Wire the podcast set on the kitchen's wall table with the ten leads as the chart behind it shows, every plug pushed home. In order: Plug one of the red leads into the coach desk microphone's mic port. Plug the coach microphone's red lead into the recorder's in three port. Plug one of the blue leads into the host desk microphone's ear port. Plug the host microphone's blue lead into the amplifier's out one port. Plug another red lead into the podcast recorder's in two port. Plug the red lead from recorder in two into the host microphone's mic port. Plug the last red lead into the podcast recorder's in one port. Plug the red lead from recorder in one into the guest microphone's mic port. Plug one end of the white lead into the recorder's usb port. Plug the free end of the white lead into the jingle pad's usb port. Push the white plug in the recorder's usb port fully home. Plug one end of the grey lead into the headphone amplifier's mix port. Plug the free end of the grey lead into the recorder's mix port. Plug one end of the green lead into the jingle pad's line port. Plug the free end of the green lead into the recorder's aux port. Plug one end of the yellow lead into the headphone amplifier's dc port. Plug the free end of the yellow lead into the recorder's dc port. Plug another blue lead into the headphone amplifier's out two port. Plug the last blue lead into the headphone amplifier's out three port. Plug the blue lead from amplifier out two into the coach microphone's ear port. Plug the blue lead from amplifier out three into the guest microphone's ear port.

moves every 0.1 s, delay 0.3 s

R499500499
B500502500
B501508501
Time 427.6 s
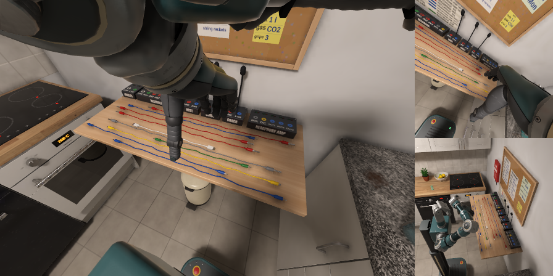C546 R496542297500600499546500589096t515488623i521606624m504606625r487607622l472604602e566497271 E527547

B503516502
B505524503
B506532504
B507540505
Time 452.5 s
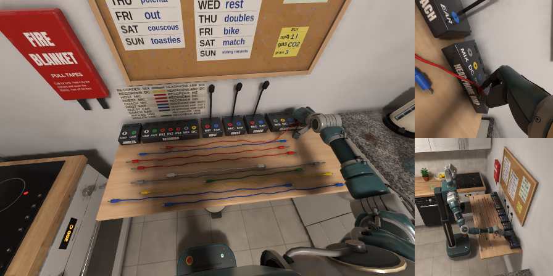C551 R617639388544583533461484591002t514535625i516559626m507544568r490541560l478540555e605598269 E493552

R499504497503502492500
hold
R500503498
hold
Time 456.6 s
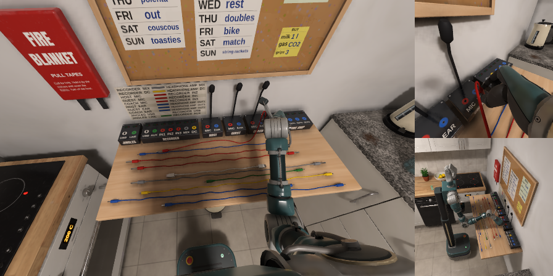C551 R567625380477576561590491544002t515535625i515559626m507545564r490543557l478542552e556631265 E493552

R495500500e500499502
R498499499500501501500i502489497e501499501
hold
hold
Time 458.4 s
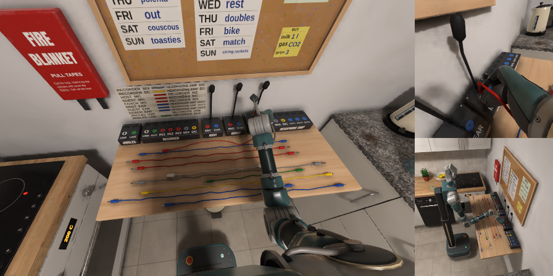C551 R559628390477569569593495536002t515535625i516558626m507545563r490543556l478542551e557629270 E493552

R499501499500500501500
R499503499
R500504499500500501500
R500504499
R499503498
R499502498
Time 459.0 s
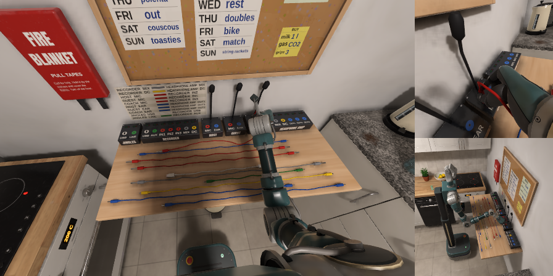C551 R559629390476569569593496536002t515535625i516558626m507545563r490543556l478542551e557629270 E493552

R499501499
hold
hold
hold
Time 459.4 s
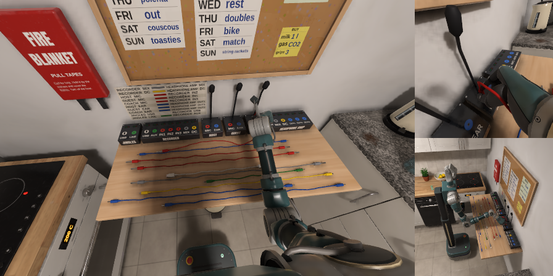C551 R559630390476569569593497536002t515535625i516558626m507545563r490543556l478542551e556629269 E493552

R499503499
R499506499
R499509498
R498508498
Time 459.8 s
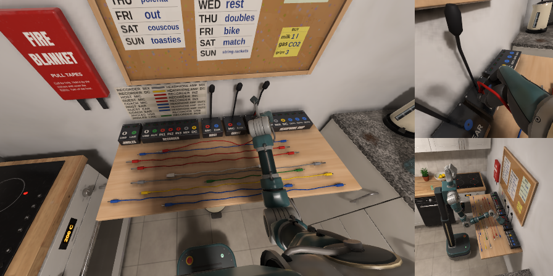C551 R560631390476568569593497536002t515535625i516558626m507545563r490543556l478542551e556629269 E493552

R498510498t501518494i503482493
R498512499t502521492i504479491
R498512499t502524490i504476489
R498512499t502527489i503473487
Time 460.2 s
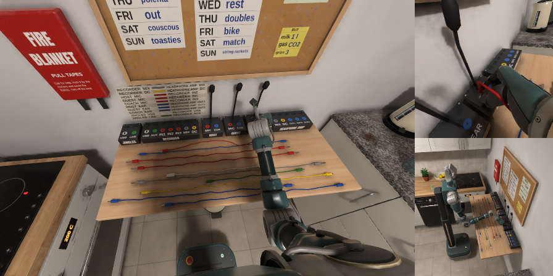C551 R559633390476568569593496536002t516535625i516558626m507545563r490543556l478542551e556630269 E493552

R498513500t500529487i498471485
R498516500t501531486i503467483
R498516499
R498509499
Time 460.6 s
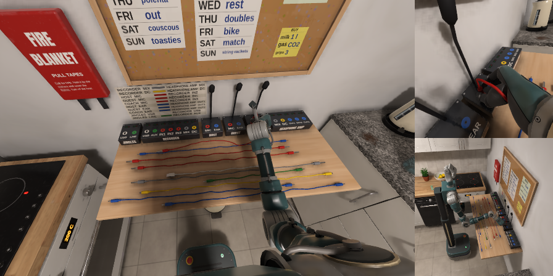C551 R560635391476567570593496536000t518537624i517559626m507545562r490543556l478542551e556630268 E493552

R498502499
R498498499
R498497499
hold
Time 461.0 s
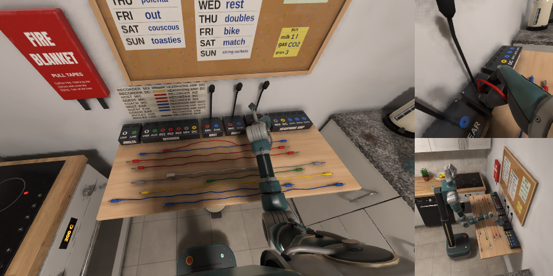C551 R560637390476568570593496536000t517536624i516558626m507545562r490543556l478542551e555630268 E493552

hold
Rt502525490i505474489
Rt501516494i503482493r500500499
Rt501515495i503483494
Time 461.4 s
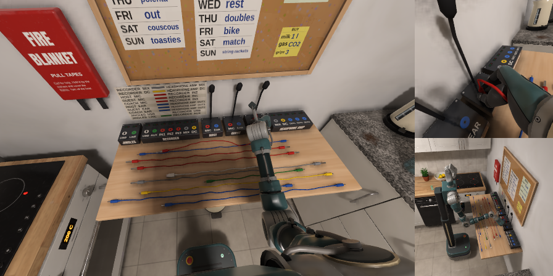C551 R559637390476569569593497536000t516536624i516558626m507545562r490543556l478542551e555630267 E493552

R498498499t501516495
hold
Rt501518494i503481493
Rt502521492i504478491
Rt502522491i504476490r499500500
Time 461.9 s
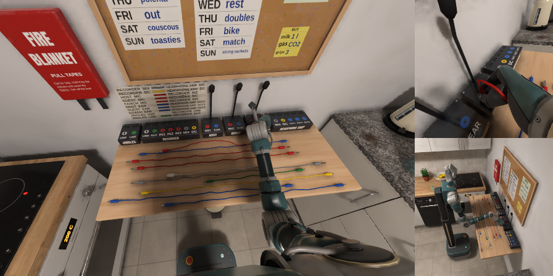C551 R559637390476569569593497536001t515536625i516559626m507545562r490543555l478542551e555630267 E493552

Rt502516494i503483493m500500502r500499502l501500501
Rt501503498i499494497m499499506r500499503l501498505
Rt500495500i497503499m499499511r500498509l501498506
Rt501494500i498504499r500498505
Rt501494500r500499503
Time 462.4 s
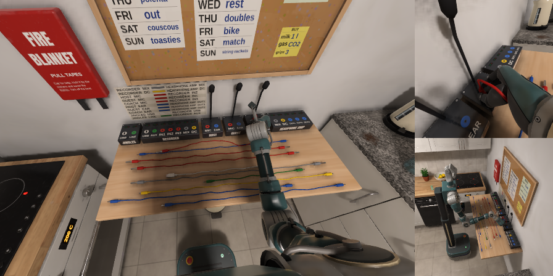C551 R559637390476569569593497536000t515537624i518559626m507545563r490543556l478542551e555630267 E493552

Ri498502499m500500502r500500502l500500502
Rt500499500i499500500r500500502
Rr500500502l500500502
R500500498r500500502
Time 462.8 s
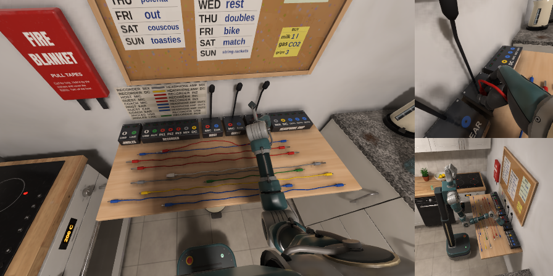C551 R559636390476568569593497536008t515531624i516563625m506544574r490541562l478540557e555630267 E493552

R500499497
R501497494l501499501e506500497
R502495490
R504491484
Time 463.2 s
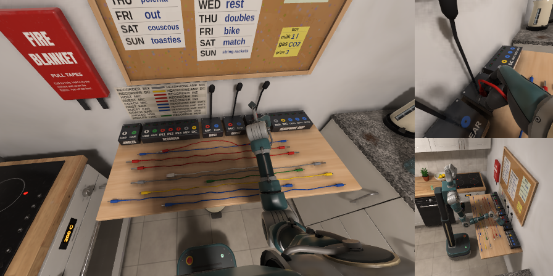C551 R559637390476569569593497536008t515530624i515563625m506544574r490541565l478540559e555630267 E493552

R504486478500499500500
R498481473500496499500
R490480469499492498500
R479479466498487497500e519500479
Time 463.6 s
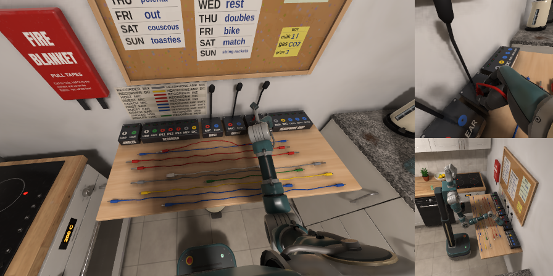C551 R560635386476569569593497536008t515530624i515563625m506544574r490541566l479539560e557631265 E493552

R471479465498484496500e522498480
R465481467498482495500e520497484
R461484470497481495500e516497490
R455489478497481496500e511497499
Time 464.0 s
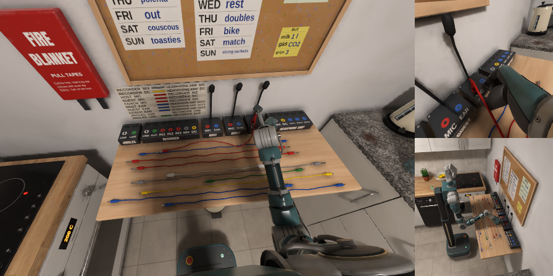C551 R555626372469571564587495548008t515530624i515563625m506544574r490541566l479539560e564632254 E493552

R450493485497481496500
R447497491497481495500
R446497494497481495500
R445499495497481496500
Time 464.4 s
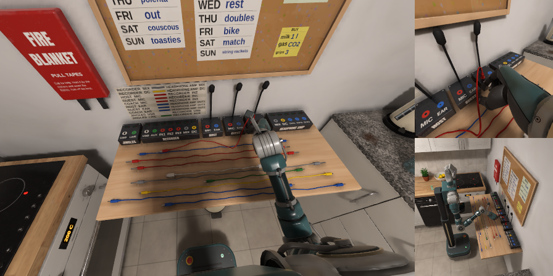C551 R538621361459575552572491569008t515530624i515563625m506544574r490541566l479539560e568631253 E493552

R444499496497481496500e492496524
R444499495497481496500
R444498495497481496500
R444498495497481496500
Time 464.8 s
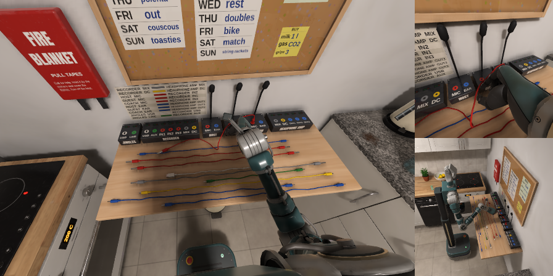C551 R519621359453579539553490584008t515530624i515563625m506544574r490541566l479539560e566630259 E493552

R444498495497481495500
R445500495497481495500
R445502495497481496500
R446507497497482496500e485487529
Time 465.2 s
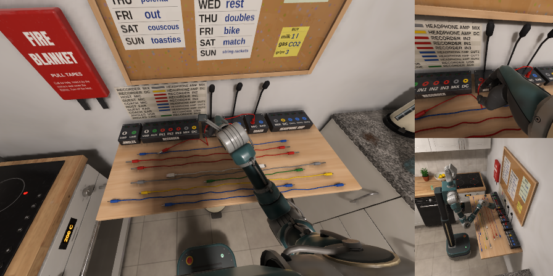C551 R494621356451584520526492596008t515530624i515563625m506544574r490541566l479539560e558628272 E493552

R447512498497482496500e490483531
R451518500497482496500e493481530
R455523500498483497500e493482527
R465526500499487497500e498484522
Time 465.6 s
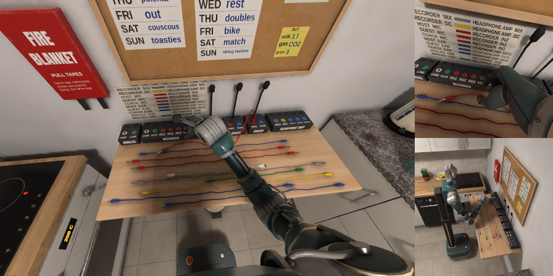C551 R472623354453588504499495600008t515530624i515563625m506544574r490541566l479539560e551623283 E493552

R477526500499492498500e499489514
R489521500e500496504
R497516499
R500509498
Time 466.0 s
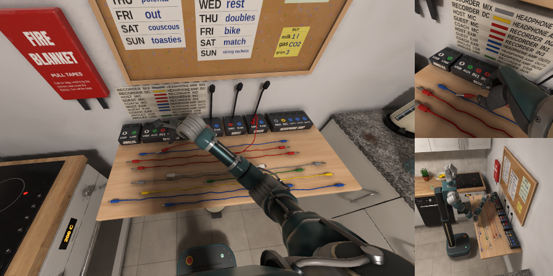C551 R456633353459591491478499597008t515530624i515563625m506544574r490541566l479539560e549617292 E493552

R500504499500500500500
R499500499
hold
hold
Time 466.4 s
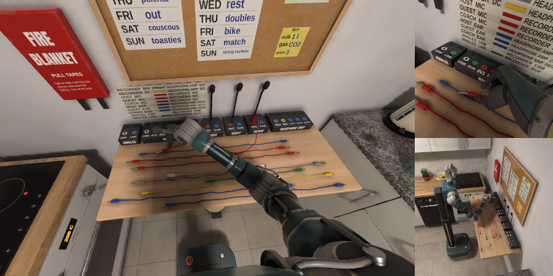C551 R455639354459591490476500597008t515530624i515563625m506544574r490541566l479539560e549618291 E493552

hold
hold
R500500499
R500501500
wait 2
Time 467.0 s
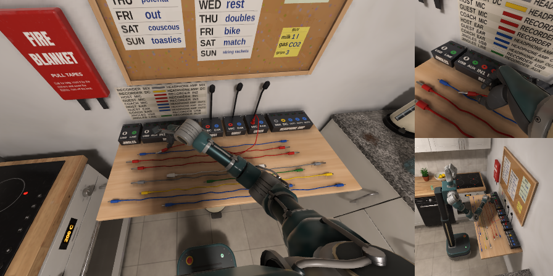C551 R455639354459591490476500597008t515530624i515563625m506544574r490541566l479539560e549618291 E493552

hold
R496502498500496500500
R492506498500491500500
R489510498500488500500
R487512498500486500500
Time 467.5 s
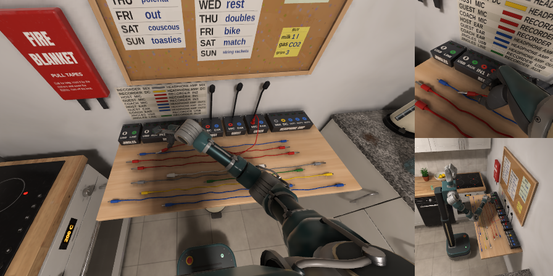C551 R455639354459591490476500597008t515530624i515563625m506544574r490541566l479539560e549617291 E493552

R487513498500486501500
R490513499500489501500
R494513498500494500500
R498510499
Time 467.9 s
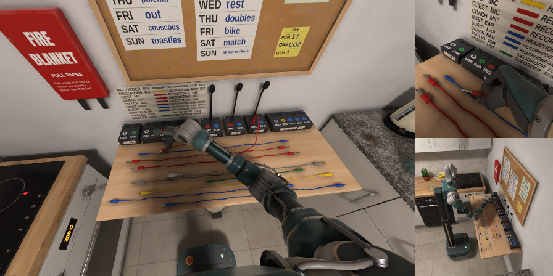C551 R451643353462591483459500591008t515530624i515563625m506544574r490541566l479539560e548615294 E493552

R499508498
R499505499
hold
R499501499
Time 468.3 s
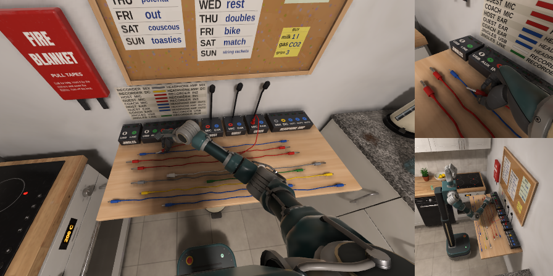C551 R449648353463591480452500588008t515530624i515563625m506544574r490541566l479539560e547615294 E493552

hold
hold
hold
R499501499
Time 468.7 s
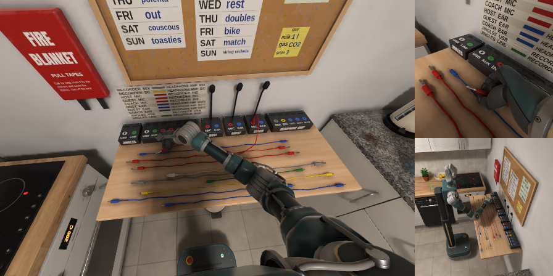C551 R449649353463591480452500588008t515530624i515563625m506544574r490541566l479539560e547616294 E493552

R499502499
Rt500501501
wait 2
R499503498
Rt500499500i500502500
R500502497t500493499i500507500
R500500497t499491499
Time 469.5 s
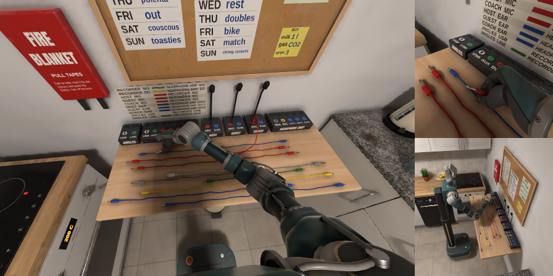C551 R449649353463590480452500588008t515531625i515563625m506544574r490541566l479539560e546616294 E493552

R500500496t499490499
R501500495t499491500
R502500495t499494500
R501499496
R500498498
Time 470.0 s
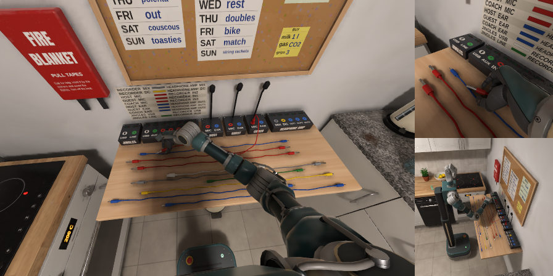C551 R449649352463591480452500588018t515524624i515570625m506544574r490541566l479539560e547616293 E493552

R499496499t499499501
Rt499500501
Rt500503501
Rt501504500
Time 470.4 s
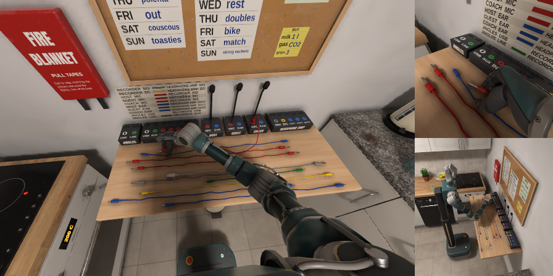C551 R450649351463591480452500588022t515520624i515570625m506544574r490541566l479539560e548616293 E493552

hold
Rt501504500i500497500
R499499500t500505500i500495500
R498499501t500505500i500495500
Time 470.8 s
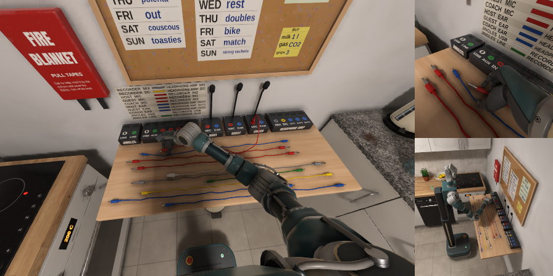C551 R450648351463591480452500588019t515523625i515570625m506544574r490541566l479539560e548616293 E493552

R498499501t500505500i500495500
R498500501t500504499i500496499
R498500502t500511497i501489497m500500498r500500498l500501498
R498500502t500501500i500498500m500500501r500499500l500501500
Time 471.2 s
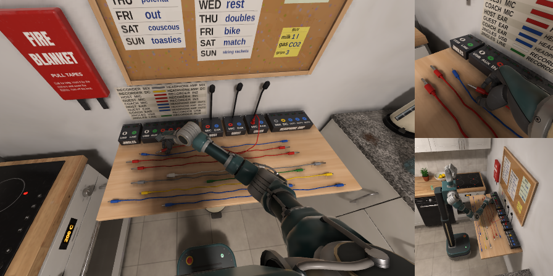C551 R449648352463591480452500588011t515528625i515565626m506543574r490541566l479539560e547616294 E493552

R498502500t500505499i500494499m500500499r500500499l500500499
R498505499t500496501i499505501m500500501r500500501l500499501
R499506498r500500501
R499506499i499505501l500500501
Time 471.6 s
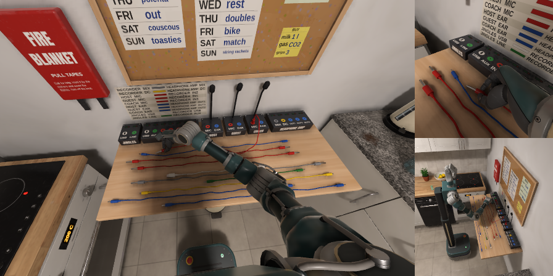C551 R449648353463591480452500588003t515533624i516559625m506543574r490540565l479540559e547615294 E493552

Rt499497501
hold
R499504498
hold
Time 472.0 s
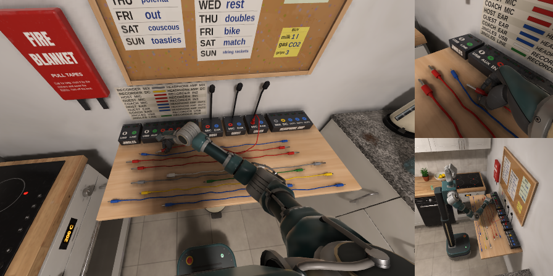C551 R449649354462590480452500588006t516532624i515562625m506544574r490540566l479539560e546616294 E493552

Rt498497501
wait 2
R499503498
R499501497t497497501
hold
Rt498496501
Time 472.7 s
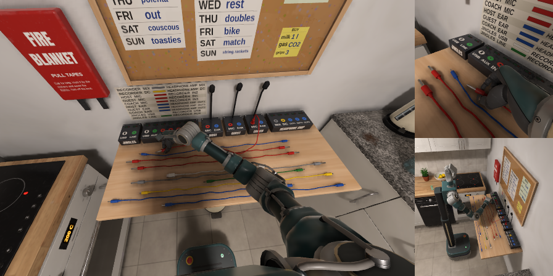C551 R449649354462590480452500588007t516531624i515563625m506544574r490540566l478539560e546616294 E493552

hold
R500502498
hold
Rt500505500i501495500
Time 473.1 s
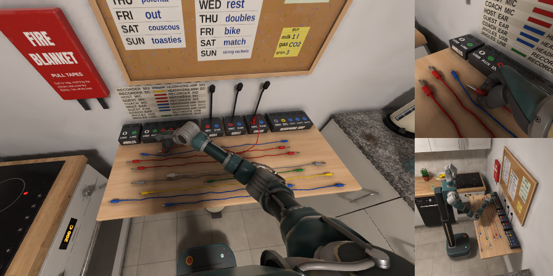C551 R449649353463590480452500588007t515531625i515563625m506544574r490540566l478539560e546616294 E493552

Rt500506500
hold
Rt500505499i500499500
Rt500506498i500495499r500500499l500500499
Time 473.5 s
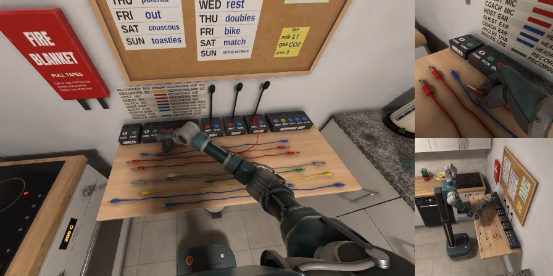C551 R449649353463590480452500588004t515533625i516560626m506544574r490540566l478539560e546616294 E493552

R499502499t500510496i501491497m500500497r500500497l501500498
Rt500513496i502487496l501500497
Rm500500497r500500497
Ri502488496m500500497r500500497l501500497
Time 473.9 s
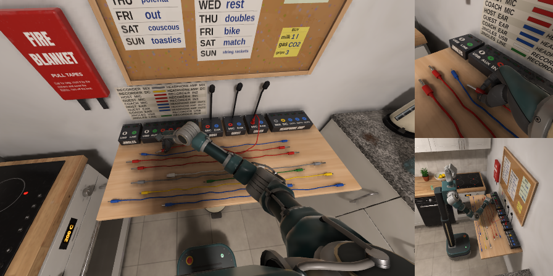C551 R449649353463590480452500588002t516535625i516559626m506544573r490540565l479539559e546616294 E493552

Rm500500497r500500497
Rm500500497r500500497l501500498
Rm500500497r500500497l500500498
hold
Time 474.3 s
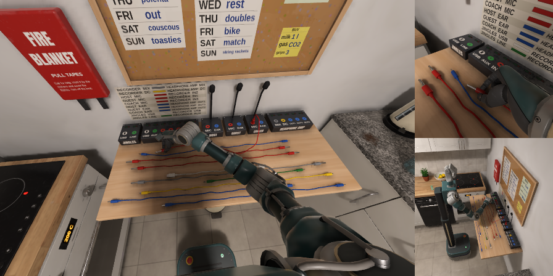C551 R449649353463590480452500588001t516535625i516559626m506544569r490540561l479539556e546616294 E493552

Rm500500497r500501497l500500498
R500499499
R500497499m500500497l500501498
R499494499t500510497i502490496r499501499
R499489500501503500500t501506498i501493497m500501498r499502499
R500485501502506500500t501505498i501494498m500500501r499502500l500501500
